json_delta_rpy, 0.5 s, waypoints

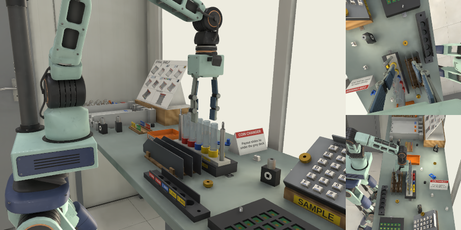R 417 -178 205, -1 0 -100, -100 -8 1, 58. Base. Camera -27 -887 383, 42 88 -21, 90 -43 0

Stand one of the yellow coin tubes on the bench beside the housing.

{"arm": {"position": {"x": 56.8, "y": 28.5, "z": -8.6}, "rotation": {"roll": 0.1, "pitch": -0.2, "yaw": 0.0}}, "base": {"forward": -0.2, "left": 0.0, "turn_left": 0.0}}
